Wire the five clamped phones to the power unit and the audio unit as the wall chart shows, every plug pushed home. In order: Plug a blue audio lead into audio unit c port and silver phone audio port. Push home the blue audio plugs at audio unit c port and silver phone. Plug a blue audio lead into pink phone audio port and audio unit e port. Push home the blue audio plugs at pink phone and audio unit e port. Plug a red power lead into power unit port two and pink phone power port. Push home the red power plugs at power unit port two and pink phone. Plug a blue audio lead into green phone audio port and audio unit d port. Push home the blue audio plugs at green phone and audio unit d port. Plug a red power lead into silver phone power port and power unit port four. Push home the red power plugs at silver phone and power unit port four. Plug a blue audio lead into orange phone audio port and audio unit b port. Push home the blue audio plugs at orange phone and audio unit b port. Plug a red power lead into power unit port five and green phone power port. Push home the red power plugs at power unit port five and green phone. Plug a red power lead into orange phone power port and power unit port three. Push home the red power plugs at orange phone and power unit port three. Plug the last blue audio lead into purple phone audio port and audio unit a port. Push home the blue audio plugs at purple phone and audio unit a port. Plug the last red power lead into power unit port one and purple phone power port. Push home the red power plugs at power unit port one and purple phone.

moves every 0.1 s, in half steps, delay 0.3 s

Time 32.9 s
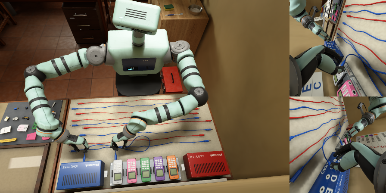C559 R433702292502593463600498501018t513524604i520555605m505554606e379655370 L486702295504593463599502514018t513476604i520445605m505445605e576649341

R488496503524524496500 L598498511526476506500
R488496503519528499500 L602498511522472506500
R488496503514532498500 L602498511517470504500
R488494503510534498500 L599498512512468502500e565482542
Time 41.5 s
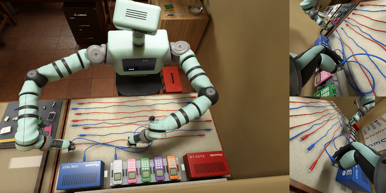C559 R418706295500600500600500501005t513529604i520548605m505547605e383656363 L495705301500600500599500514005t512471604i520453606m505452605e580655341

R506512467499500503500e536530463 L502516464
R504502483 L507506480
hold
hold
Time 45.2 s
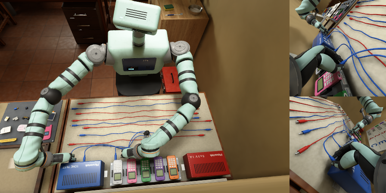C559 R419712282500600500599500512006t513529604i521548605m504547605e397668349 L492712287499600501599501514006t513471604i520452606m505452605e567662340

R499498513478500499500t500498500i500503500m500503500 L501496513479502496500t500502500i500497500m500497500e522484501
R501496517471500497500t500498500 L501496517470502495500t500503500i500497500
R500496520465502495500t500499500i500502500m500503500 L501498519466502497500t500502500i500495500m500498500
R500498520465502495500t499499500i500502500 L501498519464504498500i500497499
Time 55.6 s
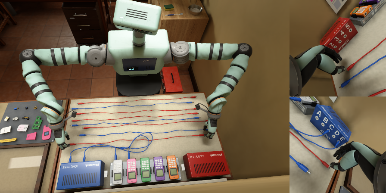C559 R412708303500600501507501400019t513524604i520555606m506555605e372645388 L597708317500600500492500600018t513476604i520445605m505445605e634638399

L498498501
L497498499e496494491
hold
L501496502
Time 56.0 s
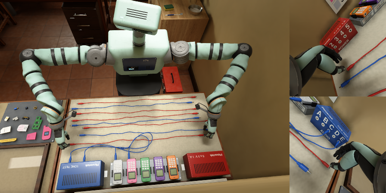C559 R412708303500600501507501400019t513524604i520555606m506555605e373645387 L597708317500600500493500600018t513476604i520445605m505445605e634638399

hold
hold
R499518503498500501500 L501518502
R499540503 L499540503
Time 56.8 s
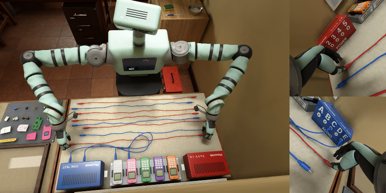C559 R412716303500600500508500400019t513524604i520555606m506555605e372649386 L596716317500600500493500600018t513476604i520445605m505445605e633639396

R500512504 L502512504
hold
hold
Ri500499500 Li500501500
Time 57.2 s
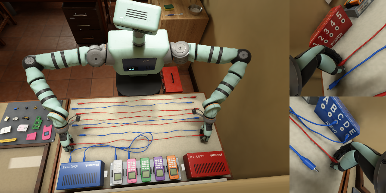C559 R412722303500600500508500400019t513524604i520555606m506555605e372652385 L596722317500600500493500600018t513476604i520445605m505445605e633642393

Rt500503500i500496500m500497500 Lt500498500i500503500m500502500
R501500502t500505500i500494500m500495500 Lt500496500i500505500m500505500
R501498502i500493500m500495500 Li500506500
Rt500504500i500492499m500495500 L499500503t500496500i500507499m500505500
Rt500504500i500492499m500495500 Lt500496500i500508499m500505500
Rt500499500i500493499m500499500 Lt500496500i500507499m500505500
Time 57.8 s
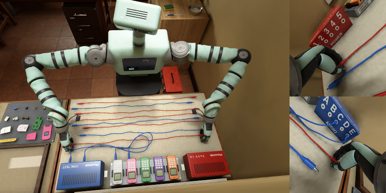C559 R412722303500600500507500400013t513527604i520553606m506552605e372652385 L597722317500600500493500600014t513473604i520446606m505448605e633642393

Rt500504499i499497499m500498499 Lt500499500i499501500m500501500
Rt501511496i498496498m499496497 Lt500493498i499502499m500503498
Rt502517494i498494497m499493497 Lt501487495i498505498m499506497
Rt502517494i498493497 Lt502484494i498508497m499508496
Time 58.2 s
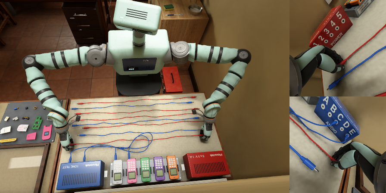C559 R412722303500600500507500400008t513527605i521547606m506549606e372652385 L597722317500600500493500600007t513472605i521452606m505452606e633642393

Ri498491497m500493497
Li498509497m500509496
hold
R498494501 L501494502
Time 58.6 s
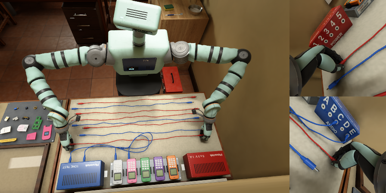C559 R412722303500600500508500400006t513530604i520548605m505548605e372652385 L596722317500600500493500600005t513470604i520451606m505451605e633642393

R498472501 L501474502
R501448502 L501448502
R508432503500496500500 L501432502500504500500
R517430504500492500500 L499432503500510500500
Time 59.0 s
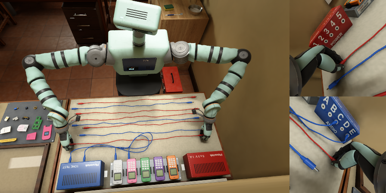C559 R412721303500600500507500400005t513530604i519548606m506548605e372651385 L596721317500600500493500600005t513470604i519452606m506452605e633641394

R538448501500482500500 L499448498500520500500
R556472500500470500500 L500470496502530499500
R565488499500466500500 L500486494500534500500
R566494498499464498500 L500494494500534500500t500485494
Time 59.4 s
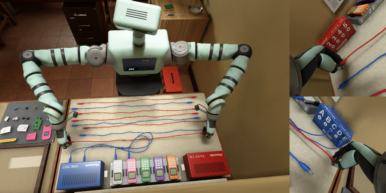C559 R415707303500600500512500401005t513530604i519548606m506548605e373645386 L596708317500600500498500600005t513470604i519452606m506452605e634637399

R567496500499464498500 L500496496500534500500
R566496502500466500500 L498496496500536500500
R566496502500466500500 L498496496500536500500
R565496501499464498500 L500496496498534501500
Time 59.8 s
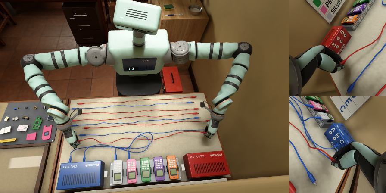C559 R429705302500600500538500408005t513530604i519548606m506548605e374651380 L596705315500600501524499597005t513470604i519452606m506452605e634637400

R565498501499464498500 L500498494498534501500
R565498501500466500500 L500498494500536500500
R565496501500466500500 L498498496500536500500e496504480
R565496501499466498500 L498496496500534500500
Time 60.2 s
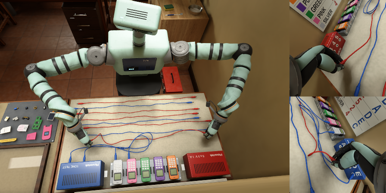C559 R444705302500600500562500421005t513530604i519548606m506548605e378658371 L596705313500600500549500587005t513470604i519452606m506452605e633638398

R565496501499466498500 L498494496499534498500
R564496501500466500500 L498496496499536498500
R564496501500466500500 L498496496500536500500
R565496501499464498500 L498498496501534502500
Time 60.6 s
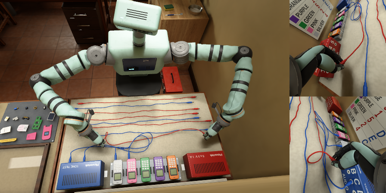C559 R459705302500600500580500440005t513530604i519548606m506548605e385664361 L596705312500600500570500571005t513470604i519452606m506452605e633639393

R565496501499464498500 L498498494500534500500
R566496502500466500500 L498496494500534500500
R564496503500466500500 L498496496500534500500
R564498501499466498500 L498496496500534500500
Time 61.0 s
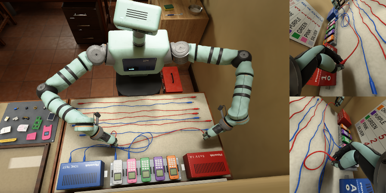C559 R474705301500600500594499465005t513530604i519548606m506548605e395669351 L596705310500600500587500550005t513470604i519452606m506452605e631642388

R565498499499466498500 L500498494499534498500
R563502495500468500500 L497504488499534498500
R548518480500476500500 L498518475500526500500e478540453
R528532464497486499500 L501530462500516500500e474554448
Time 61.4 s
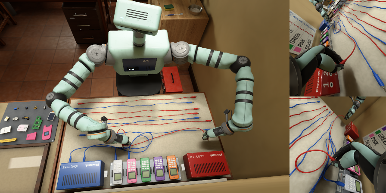C559 R489705301501600500600499491005t513530604i519548606m506548605e409672342 L596705309500600500597500525005t513470604i519452606m506452605e629645381

R513528460497494499500 L503528460e472548453
R504516464 L500516465e473538457
R499502481 L499502481e483522475
L497496497
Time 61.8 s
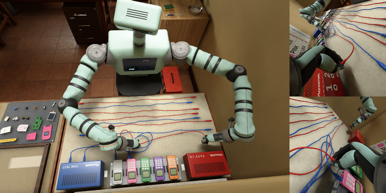C559 R498710295501600500600499507005t513530604i519548606m506548605e421675337 L596710302500600500600500507005t513470604i519452606m506452605e624654371

R497496503
hold
R498498501500500500500
hold
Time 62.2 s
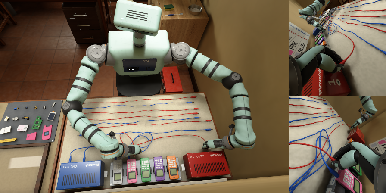C559 R499711291501600500600499507005t513530604i519548606m506548605e423675336 L596712298500600500600500508005t513470604i519452606m506452605e622657369

R497498499 L499498498
R495498493 L501498491
R495498489503500501500t501515494i499492497 L501498487
R496498486 L499496487e482518479
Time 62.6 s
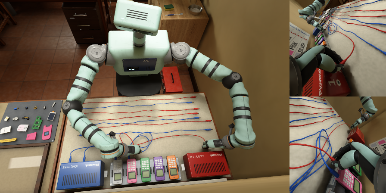C559 R499712291501600500600499507005t513530604i519548606m506548605e423675336 L596712298500600500600500508005t513470604i519452606m506452605e622657369

R500498489 L499496492
hold
hold
L499498498
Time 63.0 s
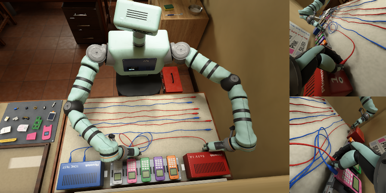C559 R498712288500600501600500507005t513530604i520548606m506548605e425675335 L597712295500600500600500508005t513470604i519452605m506452605e620659366

hold
hold
R497498497 L501498497
hold
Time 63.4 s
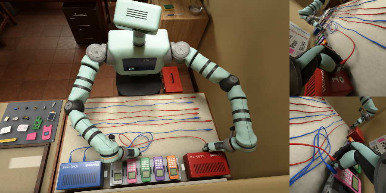C559 R498712288500600501600500507005t514530604i520548606m506548605e426675335 L597712295500600500600500508005t513470604i519452605m506452605e619659366

R497498497 L499496498e495512493
R498498496 L498496496e493516494
L498498496e493512490
R498500496 L498500496e494510492
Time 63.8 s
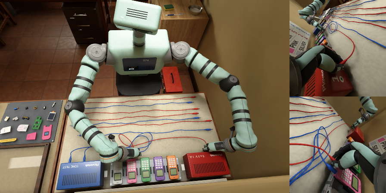C559 R498712288500600501600500507005t514530604i520548606m506548605e426675335 L597712295500600500600500508005t513470604i519452606m506452605e619660365

R498500494 Le495510493
L500496496
hold
R498498496
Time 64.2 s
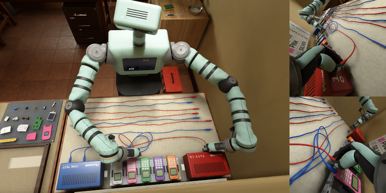C559 R498712287500600501600500507005t514530604i520548606m506548605e426675335 L597712294500600500600500508005t513470604i519452606m506452605e619662365

hold
hold
R498498501t499511497i499494498m499494498 L500498500500498500500t499489497i500506498m499507497
R499498503t500504499i500498499m500498499 Lt500496499i500502499m499503499e498512501
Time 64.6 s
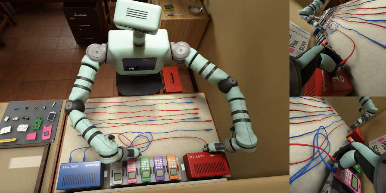C559 R498712287500600501600500507005t514530604i520548606m506548605e426675335 L597712294500600500600500508005t513470604i519452606m506452605e618663365

Rt500499500i500501500m500501500 L500498500t500501500i500499500m500499500
R499498503497500499500i500501500 L499498503i499499500m500499500
R499498507488500498500t500499500i499502500m500502500 L499498507488500498500t500501500i499498500m500498500
R498498512478500499500t500498500i500503500m500503500 L499498513477500497500t500502500i499498500m500498500
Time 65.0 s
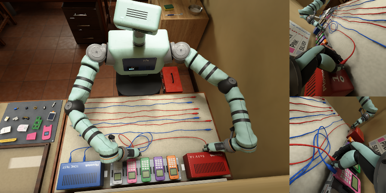C559 R498712287500600501600500507007t514529604i521549606m506549605e426675335 L597712294500600500600500508007t514471604i520451606m506451606e619664365

R498498516469500498500t500496500i500504500m500504500 L499496518469500498500t500504500i500496500m500496500
R497498519464500498500i500503500 L498496520464502498500
R497498519464500498500 L497498519464502498500t500501500i500497500
R496500517466500497500t500497500 L496500517464500498500t499500500
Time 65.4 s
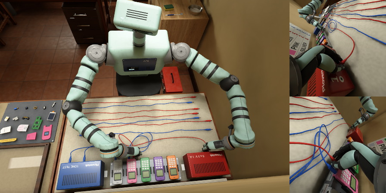C559 R498712288501599485600500507013t514527604i520552606m506552605e420677338 L597712295502599485600500508012t514473604i519448606m506448606e625664374

R495502515466500497500t500499500i500502500 L496500517464500498500t499500500i500499500
R496502517464500498500t499500500i500501500 L496500517464500498500m499500499
R496500517464498498500 L498500516464500498500
R498500516466498497500 L498500516466502497500t500501500
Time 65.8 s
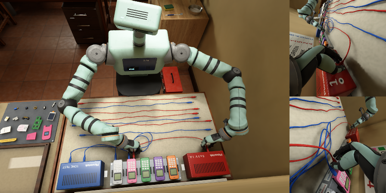C559 R498712291503591459600500507017t514525604i520554606m506554605e412681342 L597712298504591458600500508016t513475604i519446606m506446606e632665387

R497500514469500498500 L496500517471502497500
R498500510475500498500m499500500 L497500512475500498500
R498500505486500497500 L499498507485500500500
Ri500499499
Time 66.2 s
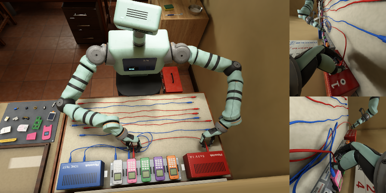C559 R498712294504577437600501508017t513525604i520555606m506554605e408687348 L597713301505577437600499507017t513475604i519445606m505446605e636665398

R499498503
hold
hold
Rt500500501
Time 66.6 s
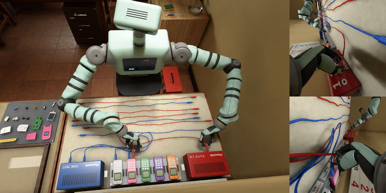C559 R498713294505573432600500508017t513525604i520554605m505554605e407689349 L597713301505573432600500507017t513476604i519445606m505446605e636666400

R496498502 L497496503
R494498502
L497496503
hold
Rt501499500
hold
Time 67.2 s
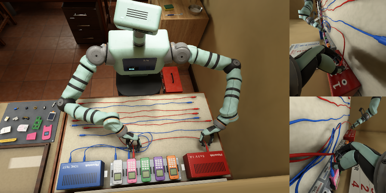C559 R497713294505573432600500508016t512525605i520554605m505554605e407689350 L596713302505573432600500507017t513476604i519445606m505446605e636666400

R498498501t500507500i500496501m500495500 L498498501t500495500i501506499m500504500
R498500501t500506500 L498502501
Rt500507500i500495500m500495500 L498502501i500506500m500504500
Rt500507500i500493500m500495500 Lt500496500i500504500m500504500
R499498503t500506500i500493500m500495500 Lt500496500i500504500m500504500
Ri500493500m500499500 L499496503t500496500i500505500m500504500
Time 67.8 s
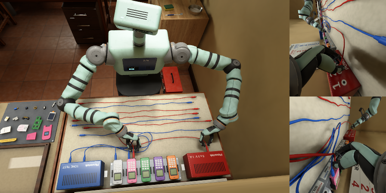C559 R497713294505573432600500508008t512530605i520551606m505550605e407689350 L596713301505573432600500507009t513472604i520450605m505449605e636667400

Rt500501499i499492498 Lt500495500i500505500m500505500
Rt500508497i499496498m500496498 Lt500499500i500502500m500501500
Rt501515495i498495498m500493497 Lt500492497i499504498m500504498
Rt501517495i498495498m500492497 Lt501485494i498507497m500507496
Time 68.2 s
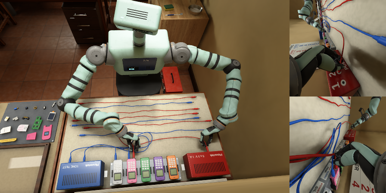C559 R498713294505573432600500508000t513533606i521544606m505548606e407690350 L596713301505573432600500507002t513468605i520455606m505453605e636667400

R499496498t501513497i499498499m500495498 L499496498t501481493i497508497m499509496
R499498492m499495498 L500496494t501485495i498506498m499508497
R497500488t501513496i499496499m499494498 L501496491t501487495i498505498
Rt501515495i499495498m499493497 Lt501486494i499507497m500509496
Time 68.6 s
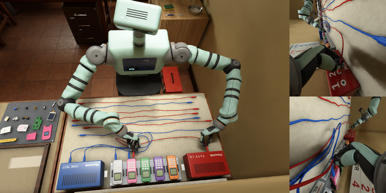C559 R498713294505573432600500508000t513533606i520541605m506546606e407689350 L596713301505573432600500507000t513467604i520458605m506454605e636667400

Rt501517494i498494498m499491496 Lt501484493
Rt501518493 Lt501483493i498508497m499510495
Rt501519493i497492497m499489495
Rt501521492 Li497507497
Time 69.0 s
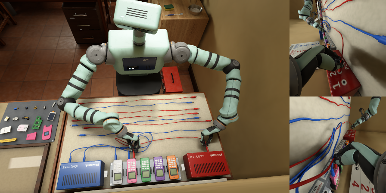C559 R498713294505573432600500508000t513535606i521542605m506548606e407689349 L596713301505573432600500507000t514466604i520457605m506453606e636667399

L501498493
hold
hold
R496500491 L502498488
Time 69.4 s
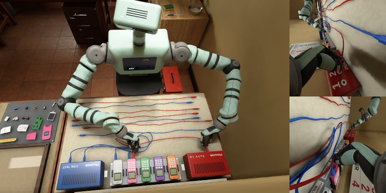C559 R498713293505573432600500508000t513535606i520542605m506548606e407689349 L596713301505573432600500507000t513466604i520457605m505453606e636667399

R496500486 L505498485
R495500483 L505498485
R495500483 L504498483
R496502480 L504502483
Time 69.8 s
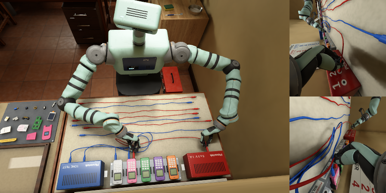C559 R497713293505573432600500508000t514535606i521542606m507548607e407689349 L596713300505573432600500507000t513466604i519457605m505453606e636668398

L504502483
R496504480 L504500483
R496502480
R499502481 L499498483
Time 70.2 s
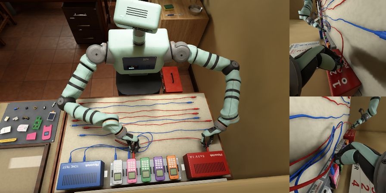C559 R497713292506573432600500508000t514535606i521542605m507548607e407689349 L597713300505573432600500507000t514466604i519457605m505452606e635669397

R501502482
R499504481 L499500483
L502502484
hold
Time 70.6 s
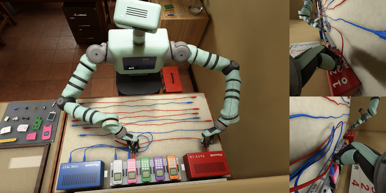C559 R497712292505573432600500508000t514535606i521542605m507548607e407688349 L597712300505573432600500507000t514466604i519457605m505452606e635669397

hold
R497502488t501520492 L500500489t501485494m499510495
R498502494t500511495i499498498m498494496 L500498496t500492497i500501499m500505497
R497500499t499497498i500508500m499501497 L498498501t499504499i501492500m500498498
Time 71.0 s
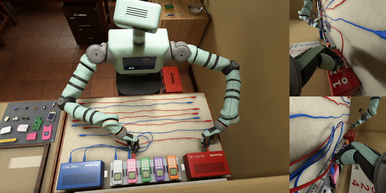C559 R497712292506573432600500508000t514535606i521542605m507548607e407689349 L597712300505573432600500507000t514465604i519457605m505452606e635669397

R498496505t499490499m499506499 L498496505t499510500i501488501m501494499
Rt499488499i501514500m499507499 Lt499511500i500488500m500493499
R499492507i499511499 L496492506502500499500t499509501i500493500m500494500
R498480510509500501500t500496500i499506500m500502500 L498478510509500501500t500504501i500498500m500498501
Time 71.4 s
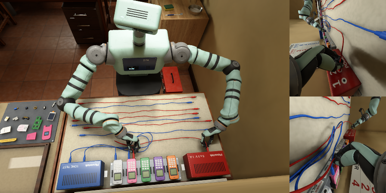C559 R497713292505573432600500508003t513532604i520546605m506550605e407689349 L597713300505573432600500507005t513469604i520451605m505450605e636667399

R496466510520500500500t500497500i499501500 L498464512519500503500t500501500
R492456512527502502500 L498456512528498504500m500501500
R486456513533504501500 L499456513534496503500t500499500
R477466512535506500500 L501464513534494503500
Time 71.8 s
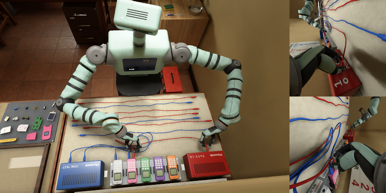C559 R497709294505578438600500507019t512524604i520555605m505555605e406685347 L597709301504578438600500507019t513477605i520445605m505445606e636664398

R465478510535510500500 L503478512533490506500
R457488512534514499500t500500501 L505488513533488506500
R453492511532514498500 L505492513533486506500
R448494511530516498500 L505494513531484506500
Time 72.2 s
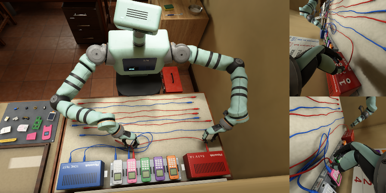C559 R492703297501592460600499502019t513523604i520555605m505555605e405674345 L597703305504591460599501513018t513476605i520445605m505446605e635658394

R446496512530520498500t500501500 L506494515526480506500
R443496513525524498500 L507496517522476506500
R441496514521528498500 L509496516519472505500
R443496515514532498500 L508494518515468505500
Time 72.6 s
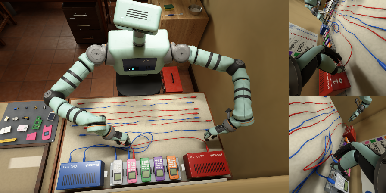C559 R481702300500598483599498489019t512523605i520554605m505555605e398670348 L599702308503598483597502526018t513476605i520445605m505446605e634657391

R444498517510534498500 L508494518509466505500
R446496516507534497500 L508496518506466504500
R447496514504534498500 L507496517505466502500
R449498513502534499500 L507496517503466501500
